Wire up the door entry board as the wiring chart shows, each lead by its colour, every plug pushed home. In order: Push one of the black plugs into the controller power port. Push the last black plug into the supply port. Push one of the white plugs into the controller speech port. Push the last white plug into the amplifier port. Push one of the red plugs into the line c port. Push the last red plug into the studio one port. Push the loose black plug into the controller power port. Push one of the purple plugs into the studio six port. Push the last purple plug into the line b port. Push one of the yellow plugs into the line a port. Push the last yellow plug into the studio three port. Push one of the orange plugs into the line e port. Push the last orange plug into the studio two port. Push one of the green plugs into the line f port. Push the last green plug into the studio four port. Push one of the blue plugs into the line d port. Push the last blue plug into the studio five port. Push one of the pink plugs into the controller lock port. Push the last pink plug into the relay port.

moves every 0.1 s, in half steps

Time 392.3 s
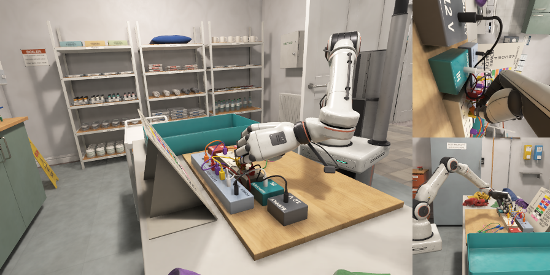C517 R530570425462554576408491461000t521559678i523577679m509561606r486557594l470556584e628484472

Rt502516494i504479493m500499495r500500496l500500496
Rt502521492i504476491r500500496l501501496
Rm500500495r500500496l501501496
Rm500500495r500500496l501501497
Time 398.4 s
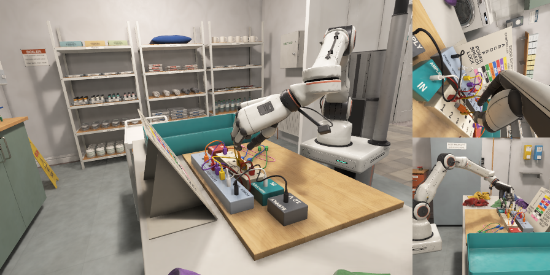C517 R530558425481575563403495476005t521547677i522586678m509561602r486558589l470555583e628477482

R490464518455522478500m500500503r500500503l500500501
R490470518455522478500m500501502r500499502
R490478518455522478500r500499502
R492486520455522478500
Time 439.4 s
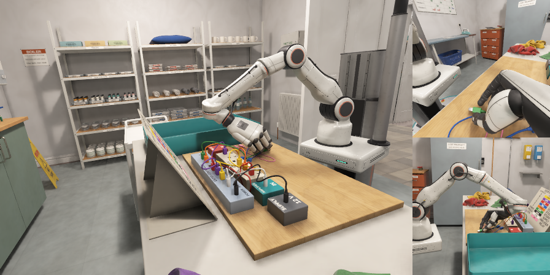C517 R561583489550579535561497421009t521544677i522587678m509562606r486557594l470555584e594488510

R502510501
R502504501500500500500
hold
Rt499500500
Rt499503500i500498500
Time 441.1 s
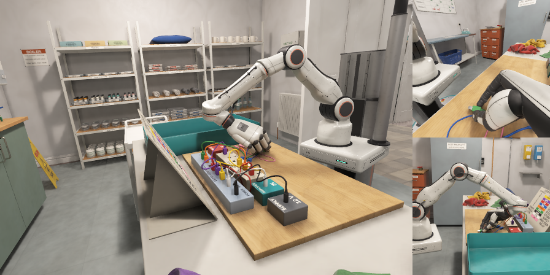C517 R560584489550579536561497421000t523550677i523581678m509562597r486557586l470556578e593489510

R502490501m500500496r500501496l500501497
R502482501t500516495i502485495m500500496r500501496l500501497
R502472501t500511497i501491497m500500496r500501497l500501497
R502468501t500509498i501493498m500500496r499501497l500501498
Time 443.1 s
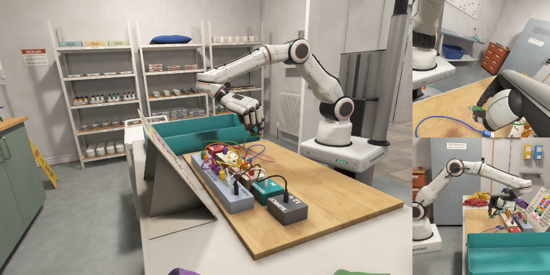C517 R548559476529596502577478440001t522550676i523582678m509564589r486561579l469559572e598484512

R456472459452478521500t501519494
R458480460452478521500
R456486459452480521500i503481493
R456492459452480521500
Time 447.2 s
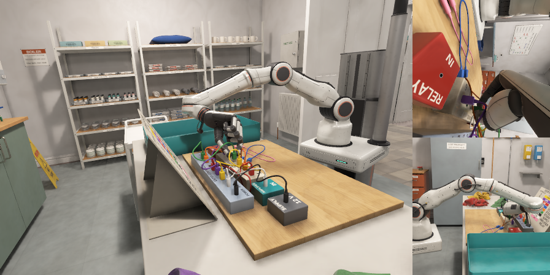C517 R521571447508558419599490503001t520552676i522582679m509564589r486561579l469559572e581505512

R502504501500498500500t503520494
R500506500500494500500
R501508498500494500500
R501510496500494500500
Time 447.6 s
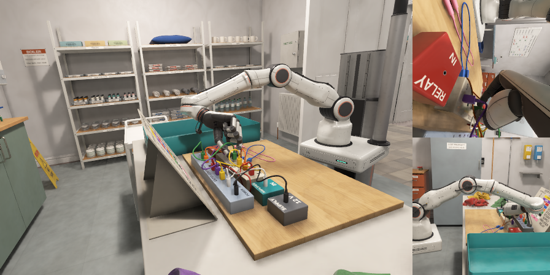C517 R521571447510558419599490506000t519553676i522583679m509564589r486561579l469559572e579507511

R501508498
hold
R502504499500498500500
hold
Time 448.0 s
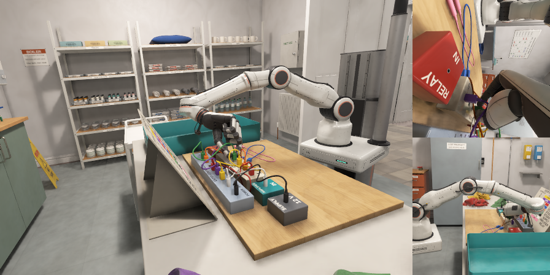C517 R521572448512558419599490508000t519553676i522583679m509564589r486561579l469559572e579509511

hold
R502502499
R502500499
Rt504513496i503485495m500500503r500499502l501499502
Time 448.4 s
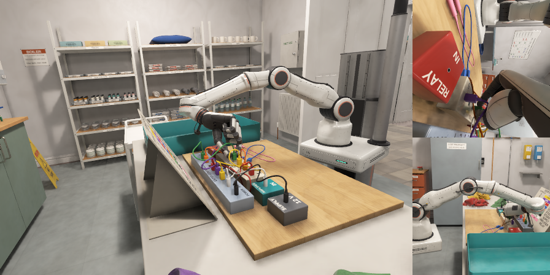C517 R521572448512558419599490508000t519553676i522583679m509564589r486561579l469559572e579509511

R502500499t503502499i501496498m500498509r500497509l501497508
Rt502494500i500503499m499499510r500499509l500498508
Rt502493500i499504499m499499506r500498510l501498509
Rt501494500i499504500m500500503r500498507l501499506
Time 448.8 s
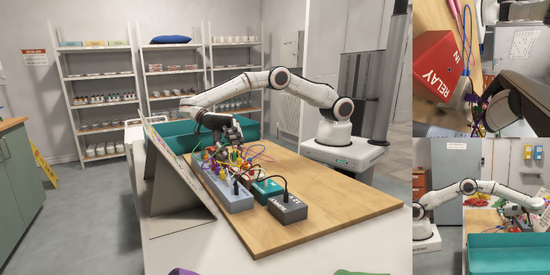C517 R521572447512558419599490508005t521548676i523585678m509563599r486559589l469556581e579509511

Rt500495500m500500503
Rt500497500m500500503
Ri499500500m500500503
Ri500499500m500499504
Rt501506499i501494499m500499501r500501498l500500499
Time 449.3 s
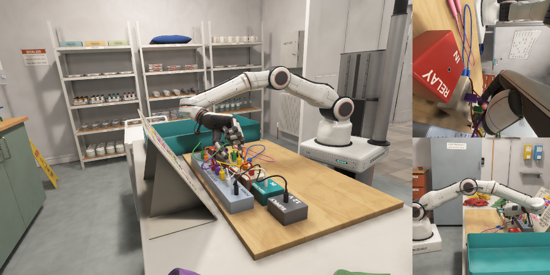C517 R521572447512558419599490508010t521544676i522587678m509562604r486557594l470555585e579509511

Rt501511498i502490497m500500496r500500496l501500496
R502496499503496505500t501514497i502488496m500500495r500500496
R503492497505490510500t500506498i501494498m500500495r500500496l501501496
R504490495505488512500t499498501i499502501m500500496r500500496l501501496
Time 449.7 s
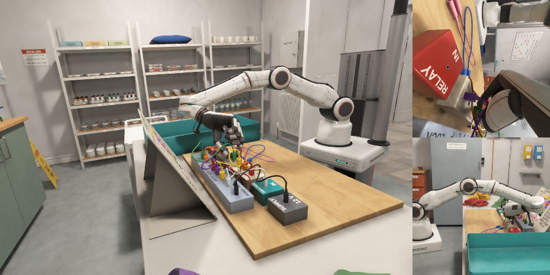C517 R521572447513560421599493512000t522550675i523582677m509562600r486557589l470556581e579509510

R502490494505490512500m500500496r500500496
R502494499504494507500t499498501m500500498r499502498l500501499
Rm500500501r499501501l500500501
Rm500500503r500501503l500499503
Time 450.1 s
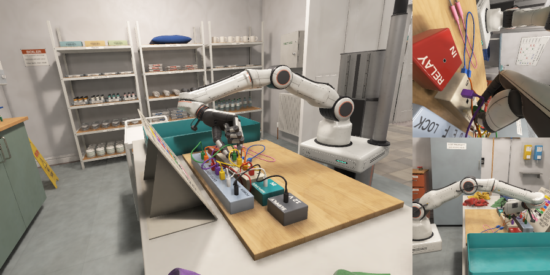C517 R521571447514562423599499516003t522548676i522584678m509562597r486558586l470557578e579508508

Rt500502500i500499500m500500504r500500503
Rt500506499i501495499m500500501r500500501l500500501
Rt500507498i501493498m500500496r500501496l501501497
Rt500507498i501493498
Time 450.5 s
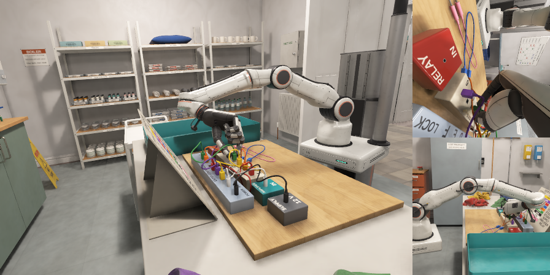C517 R521571446514562423599499516001t522550676i523582677m509562597r486558586l470557578e579508508

Ri501493498m500500496r500501496l501501497
Rm500500496r499501496l500501497
Rm500500496l500501497
Rr500501497
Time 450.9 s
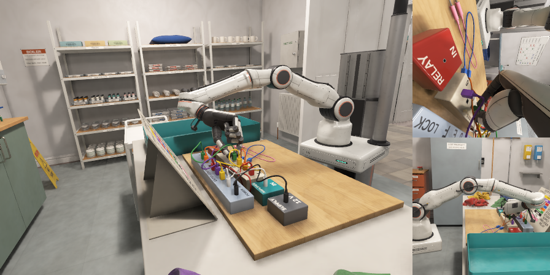C517 R521571447514562423599498516001t521550676i523582677m510563592r486559582l469558574e579508508

Rt500504499i500496499m499500501r500500501l501499501
Rt500500499i500501500m499497506r500497505l500500504
Rt500497500i500504500m499499510r500498509l500499505
Rm500500506r500500506l500499503
Rt500497501i499503501m500500505r500500506l501497505
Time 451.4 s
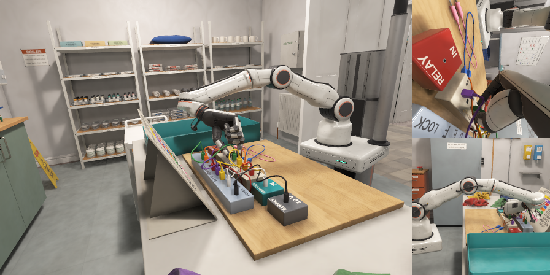C517 R521571447514562423599499516003t521548676i523585678m509561600r486557589l469557579e579508508

Rm500500503r500500503
Rt500498501m500500503r500500503l501499503
Rm500501502l501501502
Ri500499499m500501502
hold
R502498499
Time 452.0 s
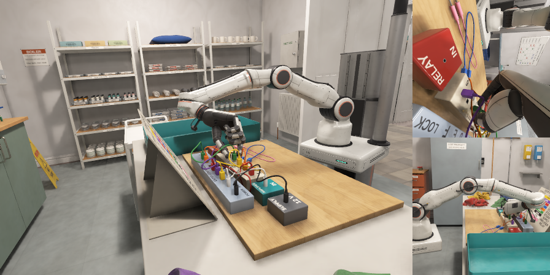C517 R521571447514562423599499516007t521546677i522586678m509562605r486557594l470556584e579508508

R503498497504500501500
R504498495508500502500t500501499
R504496493508500502500
R504496495507500504500
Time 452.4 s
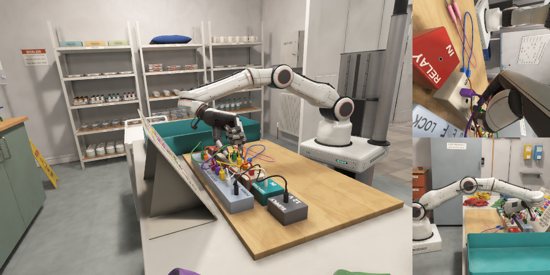C517 R522571445513566426599499516005t521547676i522586678m509562605r486557594l470556584e580508507

hold
R502498499502500501500t500504499i500497499m500500499r500500499l500500499
Rt501508498i501493498m500500495r500500496l500500496
Rt501513496i502488496
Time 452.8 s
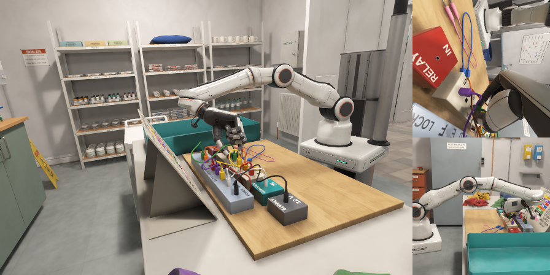C517 R522571445512568427599500516002t522550676i523584677m509562603r486557592l470556583e581507506

Rt501516495i502486495m500500495r500500496l501501496
Rm500500496r500500496l501501496
Rm500500496r500500496
Rm500500496r500501496l500501497
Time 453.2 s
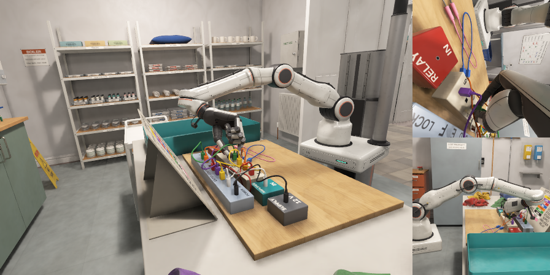C517 R522571445512568427599500517000t521551675i523582677m509562598r486557587l470557578e581507506

Ri502486496m500500496r500501496l500501497
Rm500500496r499501496l500501497
R501498502498500499500t503524491i504477491m500500496r499501497
R501500504494500498500t504533487i506468486m500501496r499502498l500501498
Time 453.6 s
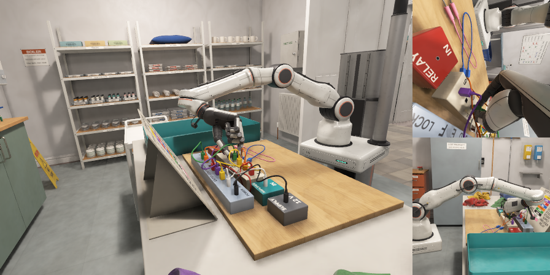C517 R522571445513567427599499517000t521551675i523582677m509562592r486558582l469558574e580507507

R500502506492500498500t504534486i506468485r500502498
R500504508492500498500m500501498r500502498l500501499
R498506506492500498500t504534486i506467485r500502498
R501508504
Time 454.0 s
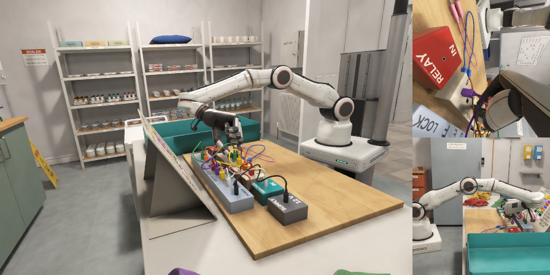C517 R521571446514562423599499517000t521553675i523582677m509564589r486561580l469559573e579509508

hold
R501506502
hold
hold
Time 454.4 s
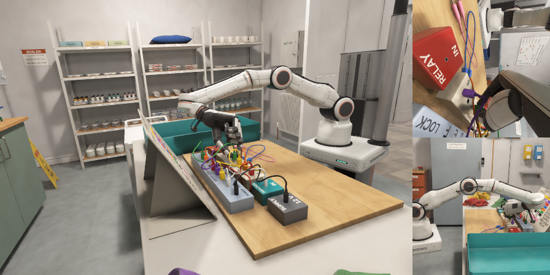C517 R521571446514562423599499517000t520553675i523582677m510564589r486561579l469559572e579509508

hold
R500508500502500499500
R498510499
R498514499501500496500
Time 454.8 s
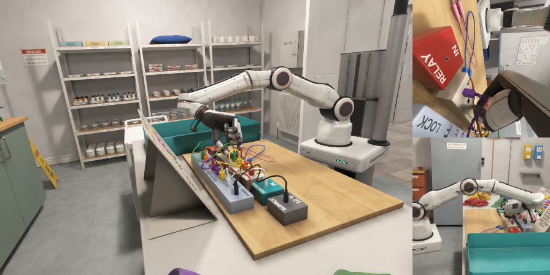C517 R521572446514562423599498517000t520553675i522583677m510564589r486561579l469559572e579510508

R498516501
R498518501
R498520499502500499500
hold
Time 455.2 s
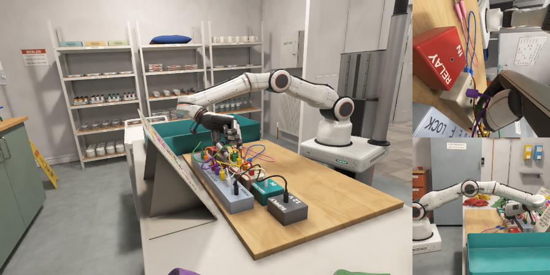C517 R521573446516562423599496517000t519554675i522583677m510564589r486561579l469559572e577513508

hold
R501512498
hold
hold
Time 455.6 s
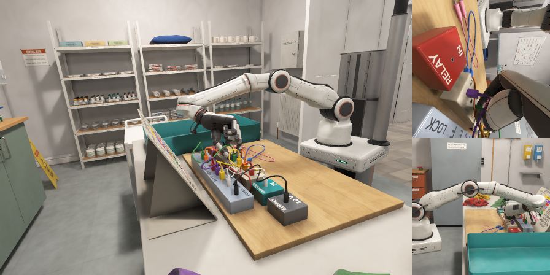C517 R521573446516562423599496517000t519554675i522583677m510564589r486561579l469559572e577513508

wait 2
R500508500
R500504500
R500500500
R502498501
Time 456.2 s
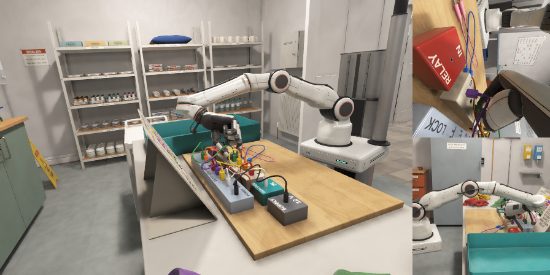C517 R521573446516562423598495517000t519554675i522583677m510564589r486561579l469559572e577513508

R502498501
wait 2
Rt505530488i506468486m500500501r500500501
Rt503516495i503481494m500497505r500497504l500500503
Rt502500500i501497499m500496510r500496510l502496507
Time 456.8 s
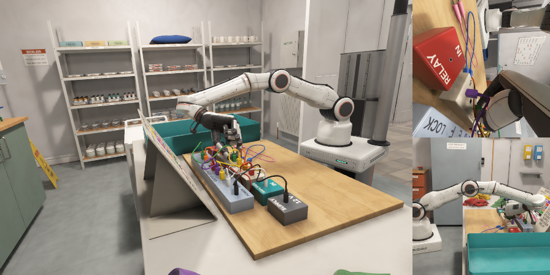C517 R521573446516562423598495517000t520553675i523583677m510563590r486561580l469559573e578512508

Rt501494501i499503500m499499513r500497512l501496510
Rt502493501m499501510
Ri499502500r500500503l500500505
R501494504500502500500m500501503r500500502
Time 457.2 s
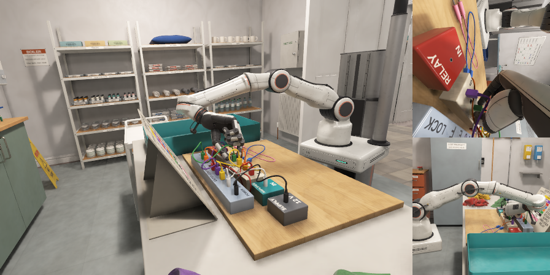C517 R521573446516562423598495517005t522547676i522586678m509561604r486557593l469555583e578512508

R500486513499504502500t500498501
R497478522499504502500t500503500i500498500m500501500l501500500
R496470532499506502500t500508498i501494498m500500497r500501497l501500497
R497468537499506502500t501512497i502490497m500499495r500500496
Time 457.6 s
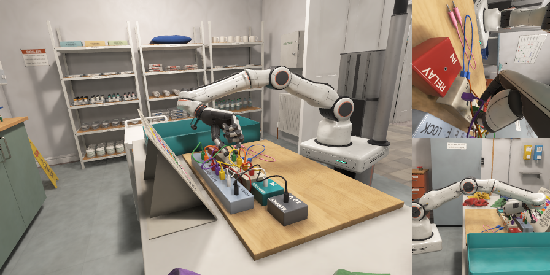C517 R520569451512562423599496513002t522549676i522584677m509562604r486557593l470556584e579508511

R497466537499506502500t499497501i499502501m500500501r500500501l500500501
R498472529499506502500i499506502
R500480521
R503488511500502500500t500498500
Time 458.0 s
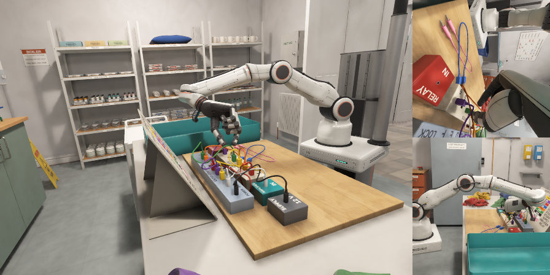C517 R519563457508562422600498509005t521548677i522585678m509562605r486557594l470556585e581503515

R503494505
hold
hold
hold
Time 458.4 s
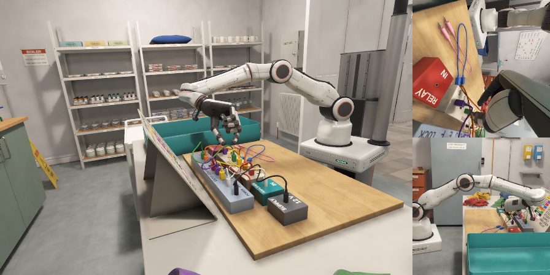C517 R519562458508562422600498508006t521547677i522586678m509562605r486557594l470556585e582503515

R506498494495506494500
R511496485490512486500
R515494479486520479500
R516494474481526473500
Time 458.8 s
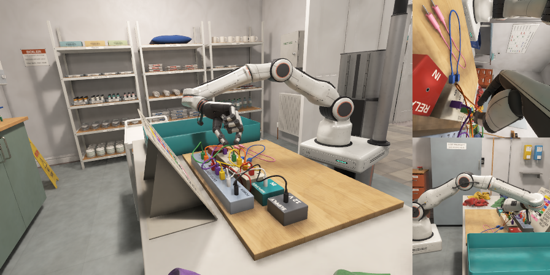C517 R520561454505555416599486497006t521547677i522586678m509562605r486557594l470556585e582501516

R513492472478532470500
R511490472478536468500
R508488475479538466500
R503486478480538469500
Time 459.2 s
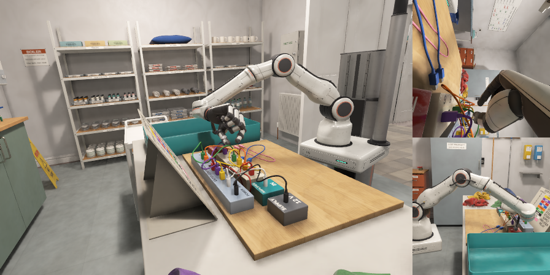C517 R521559448495543410590464477006t521547677i522586678m509562605r486557594l470556585e586496519

R501488482482538469500
R503488484484540470500
R503488484486540471500
R505488485487540473500
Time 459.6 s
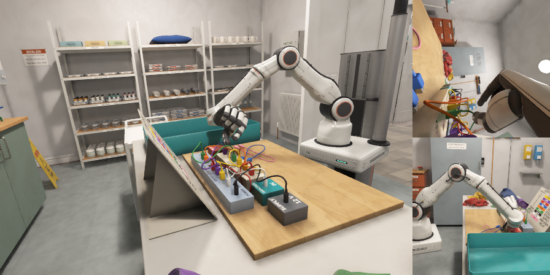C517 R520556444474535410566439457006t521547677i522586678m509562605r486557594l470556585e592489521

R504488489489542474500
R503488490492542472500
R502490492492542472500
R500490494494546473500
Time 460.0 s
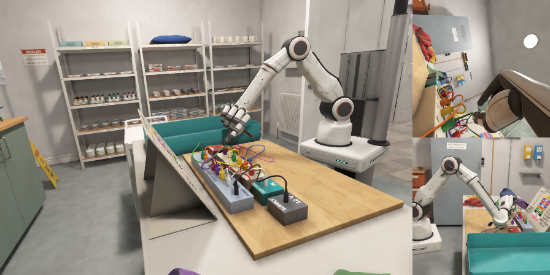C517 R519555442453537420534424445006t521547677i522586678m509562605r486557594l470556585e602480520

R498490499494546473500
R499492504494546473500
R496494505494550471500
R496492507496550472500
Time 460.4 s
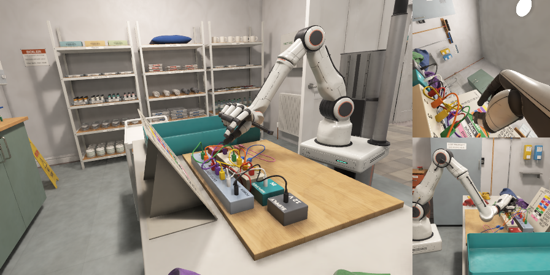C517 R516555444437547438496418443006t521547677i522586678m509562605r486557594l470556585e616471518

R498494512494550471500
R497494516492548470500
R499494518492546470500
R502494520490546470500
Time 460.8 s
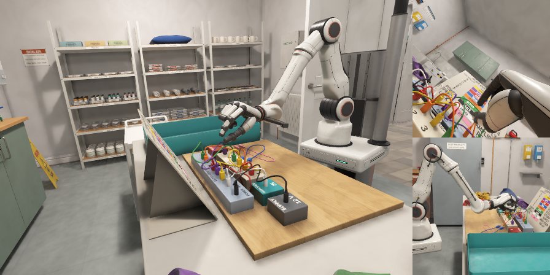C517 R515555449431559458458421456006t521547677i522586678m509562605r486557594l470556585e631465516

R506496521489544469500
R508498523487542469500
R509498524484538470500
R514498523482536469500
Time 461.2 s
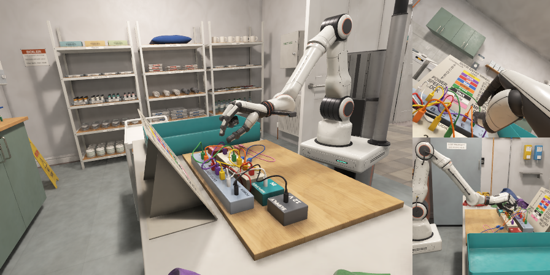C517 R518556455437571470430431482006t521547677i522586678m509562605r486557594l470556585e643462518

R518498522482534471500
R521500521482532471500
R522502524480530471500
R522504524477528472500
